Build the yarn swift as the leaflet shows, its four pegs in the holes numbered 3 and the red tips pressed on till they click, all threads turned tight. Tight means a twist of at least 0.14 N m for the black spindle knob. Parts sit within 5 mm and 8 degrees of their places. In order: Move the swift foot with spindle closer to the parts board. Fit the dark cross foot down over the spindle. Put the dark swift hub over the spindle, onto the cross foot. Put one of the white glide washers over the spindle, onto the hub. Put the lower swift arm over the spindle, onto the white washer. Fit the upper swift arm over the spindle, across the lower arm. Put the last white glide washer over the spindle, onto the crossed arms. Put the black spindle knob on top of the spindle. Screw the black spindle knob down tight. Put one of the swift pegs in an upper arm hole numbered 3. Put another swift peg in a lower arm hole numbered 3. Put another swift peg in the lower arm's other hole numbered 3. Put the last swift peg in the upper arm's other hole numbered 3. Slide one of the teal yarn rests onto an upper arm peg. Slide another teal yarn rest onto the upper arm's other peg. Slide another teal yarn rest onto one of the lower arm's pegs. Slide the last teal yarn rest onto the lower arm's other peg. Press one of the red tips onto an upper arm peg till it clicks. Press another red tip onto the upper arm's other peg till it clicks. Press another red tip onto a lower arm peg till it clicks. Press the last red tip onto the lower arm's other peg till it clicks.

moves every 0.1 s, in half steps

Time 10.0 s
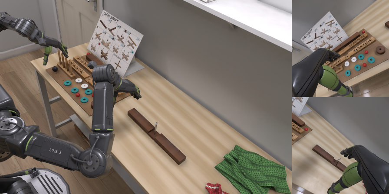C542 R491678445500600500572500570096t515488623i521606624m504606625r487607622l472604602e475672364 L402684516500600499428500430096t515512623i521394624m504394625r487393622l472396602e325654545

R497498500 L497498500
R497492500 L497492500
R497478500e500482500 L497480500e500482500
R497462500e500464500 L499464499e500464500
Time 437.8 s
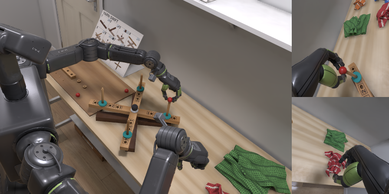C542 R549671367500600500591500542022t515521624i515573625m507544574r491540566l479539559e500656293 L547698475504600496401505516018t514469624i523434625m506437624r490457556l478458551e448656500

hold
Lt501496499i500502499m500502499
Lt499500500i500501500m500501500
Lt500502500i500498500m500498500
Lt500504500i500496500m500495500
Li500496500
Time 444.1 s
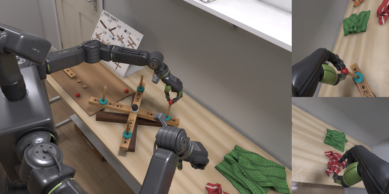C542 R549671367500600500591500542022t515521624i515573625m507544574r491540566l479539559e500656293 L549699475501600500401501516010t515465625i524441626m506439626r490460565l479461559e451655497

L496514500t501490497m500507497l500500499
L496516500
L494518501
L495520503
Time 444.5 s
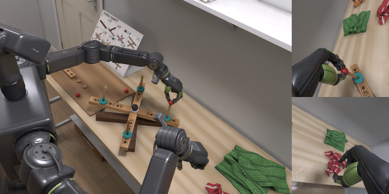C542 R549671367500600500591500542022t515521624i515573625m507544574r491540566l479539559e500656293 L549699474502600500401502516010t515465625i524441626m507439626r490460563l479461558e451656497

L495522503
L496518502
L494522501
L494524501
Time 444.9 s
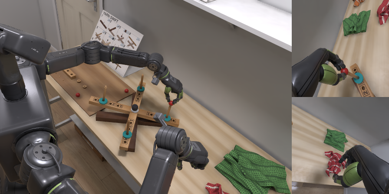C542 R549671367500600500591500542022t515521624i515573625m507544574r491540566l479539559e500656293 L549700474502600500401502516010t515465625i524441626m507439626r490460563l479461558e451657496

L493524503
L493526503
L493528503
L493530503m500506498l500499499
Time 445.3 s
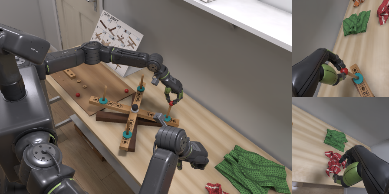C542 R549671367500600500591500542022t515521624i515573625m507544574r491540566l479539559e500656293 L550701474503600500401503516010t514465625i524441626m507439626r490460563l479461558e451657496

L491532504
L498498501500500500500
hold
hold
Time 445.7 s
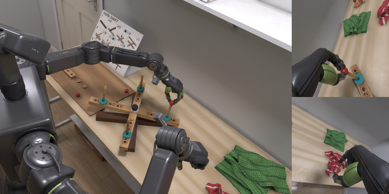C542 R549671367500600500591500542022t515521624i515573625m507544574r491540566l479539559e500656293 L550700474503600499401503516010t514464625i524440626m507438626r490460563l479460557e451657496

hold
hold
hold
hold
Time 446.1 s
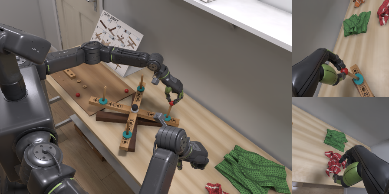C542 R549671367500600500591500542022t515521624i515573625m507544574r491540566l479539559e500656293 L550700474503600500401503516010t514464625i524441626m507438626r490460563l479460557e451657497

L493502503500500504500
L491498504501500506500t501493498i499504499m499505498
L488494503t500498500i500501500m500502500
L486490504t500501500i500499500m500499500
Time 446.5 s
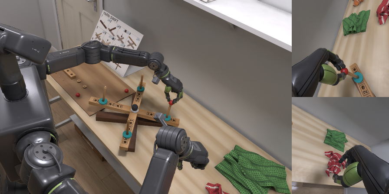C542 R549671367500600500591500542022t515521624i515573625m507544574r491540566l479539559e500656293 L549699474501600500401501517010t514465625i524441626m506438626r490460563l479460557e451656497

L486486504
L488484503
L492486502t500499500
L494486501t500506500i500494500m500494500
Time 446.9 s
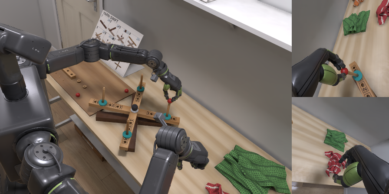C542 R549671367500600500591500542022t515521624i515573625m507544574r491540566l479539559e500656293 L547697475500600500401500516012t514465625i524440626m507437626r490460563l479460557e450655498

L494474501t501511500i500490500m500491499r500500501l500500501
L490462502t501505500i500496500m500497499r500500502
L467454511500494500500t501509499i500492499m500494499l500500502
L442458522500486500500t500506500i500495500m500497500r500500502
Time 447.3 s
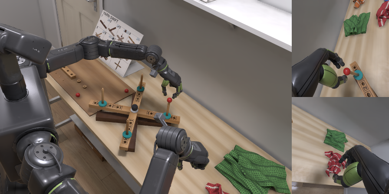C542 R549671367500600500591500542022t515521624i515573625m507544574r491540566l479539559e500656293 L544690476500600500401500515026t515473625i524433626m507431626r490460565l478460558e448652501

L418472533500482500500e434484557
L403488538500480500500l500501501e420490561
L395496540498480501500e413496556
Re500498500 L394498538498480501500
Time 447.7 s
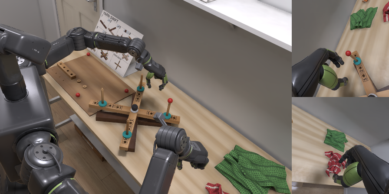C542 R549671367500600500591500542022t515521624i515573625m507544574r491540566l479539559e500657293 L525687483501600500400501501036t515479625i524427626m507428626r490460566l478461559e431649513

L394498538500480500500e409500542
L397494539500480500500e408502534
Re501500502 L397504539499478503500e409506527
L397496539499476503500
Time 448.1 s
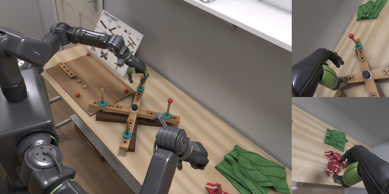C542 R549671367499600500591501542022t515521624i515573625m507544574r491540566l479539559e501657293 L502688491501600500401501485037t515479625i524427626m507428626r490460566l478461560e410650521

L397494539498476501500
L394504538499478503500
L394498538501478502500
L396500537501478502500
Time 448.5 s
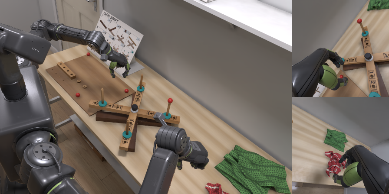C542 R549671367500600500591500542022t515521624i515573625m507544574r491540566l479539559e500656293 L480687499501600499405501468037t515479625i524427626m507428626r490460566l478461560e388649523

L397506539498478501500
L399514538498478501500
L402528537501478502500
L406542535501480502500
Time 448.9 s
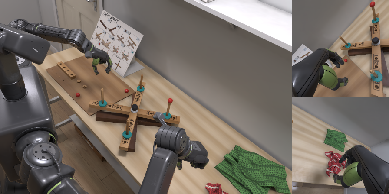C542 R549671367500600500591500542022t515521624i515573625m507544574r491540566l479539559e500656293 L459691507501600499412500453037t515479625i524427626m507428626r490460566l478461560e364649518

L411556532501482502500
L418566527500484500500
L427576523500486500500
L433582522501486502500e451492465
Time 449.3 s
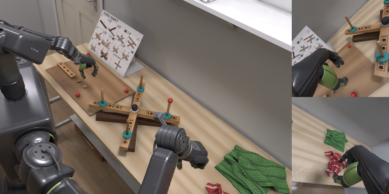C542 R549671367500600500591500542022t515521624i515573625m507544574r491540566l479539559e500656293 L441705513501600499419500442037t515479625i524427626m507428626r490460566l478461560e346647508

L438586522499486503500e462496471
Re500500500 L438586522500486500500e474496477
L440580519500488500500e478496481
L450566516500490500500e486496489
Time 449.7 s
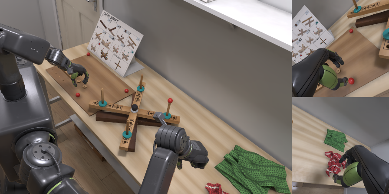C542 R549670367500600500591500542022t515521624i515573625m507544574r491540566l479539559e500656293 L429723517501600498425500434037t515479625i524427626m507428626r490460566l478461560e339645503

L459556512501492502500
L473534508502494499500
L486516504
hold
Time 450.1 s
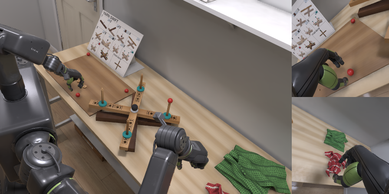C542 R549671367500600500591500542022t515521624i515573625m507544574r491540566l479539559e500656293 L422732519501600498428500431037t515479625i524427626m507428626r490460566l478461560e338646502

hold
hold
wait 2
L504498498
hold
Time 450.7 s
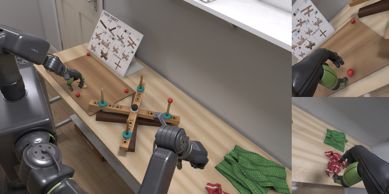C542 R549671367500600500591500542022t515521624i515573625m507544574r491540566l479539559e500656293 L423732519501600499428500431037t515479625i524427626m507428626r490460566l478461560e338646502

hold
hold
L499510498t500499500i500501500
L501522497
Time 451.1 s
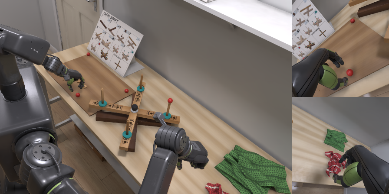C542 R549671367500600500591500542022t515521624i515573625m507544574r491540566l479539559e500656293 L423734519501600498428499431036t515479625i524428626m507428626r490460566l478461560e339646503

L504532498
L502536499
L500534500
L499528498
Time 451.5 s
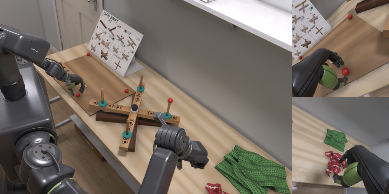C542 R549671367500600500591500542022t515521624i515573625m507544574r491540566l479539559e500656293 L423740519501600498428499431035t515478625i524428626m507428626r490460566l478461560e343649506

L499520498
L499514498
hold
hold
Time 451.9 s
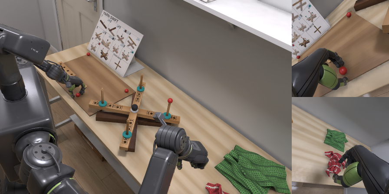C542 R549671367500600500591500542022t515521624i515573625m507544574r491540566l479539559e500656293 L423744519501600498428499431035t515478625i524428626m507428626r490460566l478461560e345650508

hold
Lt500494500i500507500m500506500
hold
Lt500494500i500507500m500506500
Lt500494500i500507500m500506500
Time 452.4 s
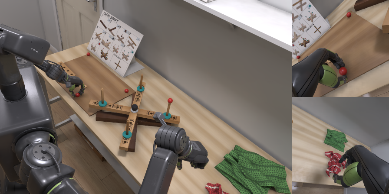C542 R549671367500600500591500542022t515521624i515573625m507544574r491540566l479539559e500656293 L423744519501600498428499431023t515472625i524435626m507434626r490460566l478461560e345650508

Lt500495500i500507500m500506500
Lt500499499i500502499m500506499
Lt501496499i499504499m500502499
Lt501490497i499505498m499502498r500500499l501500499
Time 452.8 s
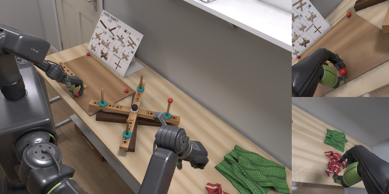C542 R549671367500600500591500542022t515521624i515573625m507544574r491540566l479539559e500656293 L423744519501600498428499430020t515473625i524438626m507438626r490460566l478461559e345649508

Lt501485496i499507498m499503498r500500497l501500497
Lt501488497i499506498
Lr500500497
Lr500500497l501500498
Ll501499498
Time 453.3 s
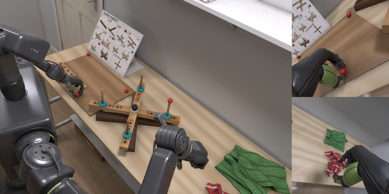C542 R549671367500600500591500542022t515521624i515573625m507544574r491540566l479539559e500656293 L423744519501600498428499431018t514471624i524438626m506438625r491460562l479461556e345649508

Li498507498r500500497l501499498
Lt503489497r499500497l500500498
L500490500l500500498
L500474500t503488497r500499497l500500498
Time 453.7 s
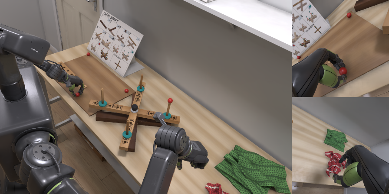C542 R549671367500600500591500542022t515521624i515573625m507544574r491540566l479539559e500656293 L423742519501600498428499431018t515470624i524438626m506438625r490460559l479460553e344649508

L499452498r500499498l500499498
L502432495
L509416491498506501500
L516410486499518503500t501489497r500499499l500499499e473480475
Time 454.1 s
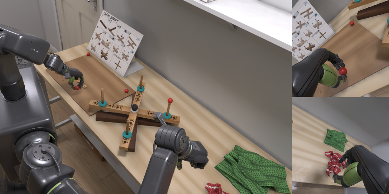C542 R549671367500600500591500542022t515521624i515573625m507544574r491540566l479539559e500656293 L425727518500600498426499433018t515470624i524438626m506438625r490459557l479459552e339645503

L522408481501526502500
L526402481500528500500
L527404478498528501500r499498499
L528404476500528500500
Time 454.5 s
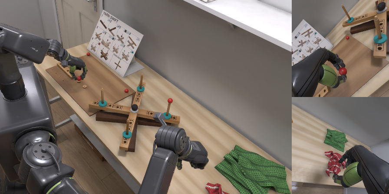C542 R549671367500600500591500542022t515521624i515573625m507544574r491540566l479539559e500656293 L429709514500600499415499448017t514470624i524438626m506438625r490458556l478458551e335641499

L533408471500532500500
L538418467498534501500e518512520
L541434465498536501500e530518530
L544454466500536500500e538516535
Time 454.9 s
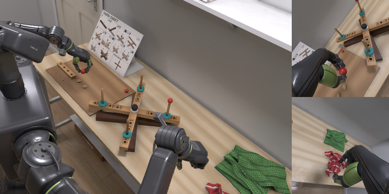C542 R549670367500600500591500542022t515521624i515573625m507544574r491540566l479539559e500655293 L438691507499600500403499474017t514470624i524438626m506438625r490457556l478458551e339642503

L543474465500534500500
L544486462500534500500
L543496465500536500500
L539504466500536500500
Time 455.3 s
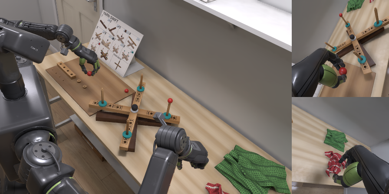C542 R549671367500600500591500542022t515521624i515573625m507544574r491540566l479539559e500655293 L448689500499600501400499500017t514470624i524438626m506438625r490457556l478458551e349645511

L540508464500536500500
L547510458500534500500
L549514458500532500500
L542516463500530500500
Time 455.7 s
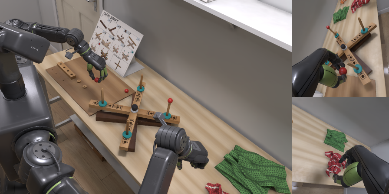C542 R549671367500600500591500542022t515521624i515573625m507544574r491540566l479539559e500655293 L458692491498600501403498525017t514470624i524438626m506438625r490457556l478458551e362648518

L533514471500526500500
L521508479500518500500
L510504489500510500500
L502502495
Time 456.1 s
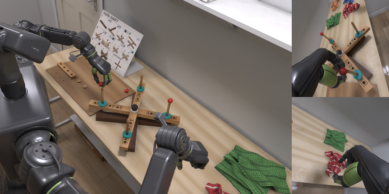C542 R549671367500600500591500542022t515521624i515573625m507544574r491540566l479539559e500655293 L462694488498600502407498537017t514470624i524438626m506438625r490457556l478458551e370651520

hold
hold
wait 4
L496496500i499509497
hold
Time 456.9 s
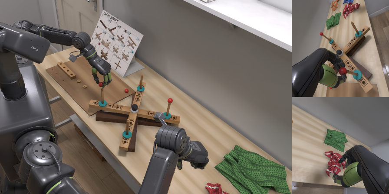C542 R549671367500600500591500542022t515521624i515573625m507544574r491540566l479539559e500655293 L462694488498600502407498536017t514470624i524438626m506438625r490457556l478458551e370651520

hold
hold
L499506498
L499514498
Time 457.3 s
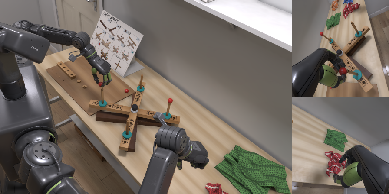C542 R549671367500600500591500542022t515521624i515573625m507544574r491540566l479539559e500655293 L462694488498600502407498536017t514470624i525438626m506438625r490457556l478458551e370651520

L498514496
L499512498
L497512499
L497512499
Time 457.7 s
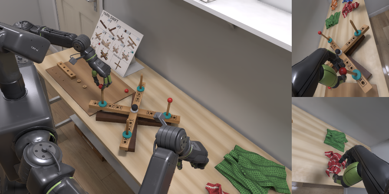C542 R549671367500600500591500542022t515521624i515573625m507544574r491540566l479539559e500655293 L462697488498600502407498536017t514470624i525438626m506438625r490457556l478458551e370652520

L496512500t503489497
L496512500
L496510500
L497508499
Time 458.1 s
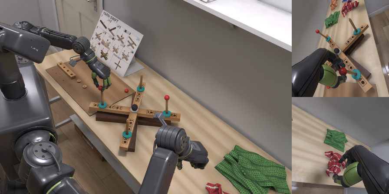C542 R549671367500600500591500542022t515521624i515573625m507544574r491540566l479539559e500655293 L462700488498600502407498536017t514471624i525439626m506438625r490457556l478458551e369652520

L499506498
L504506498m501502500
L506504499
L506504499
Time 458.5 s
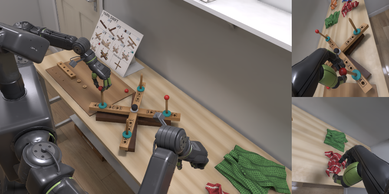C542 R549671367500600500591500542022t515521624i515573625m507544574r491540566l479539559e500655293 L462700487499600502407498536018t514472624i524440625m507439625r490457556l478458551e370652520

hold
L504504498
L500504500
L496506502
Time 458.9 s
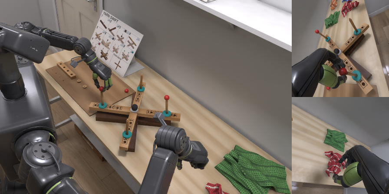C542 R549671367500600500591500542022t515521624i515573625m507544574r491540566l479539559e500655293 L463701487498600502407498537018t514472624i524440625m507438625r490457556l478458551e371652521

L492506502
L492508502
hold
hold
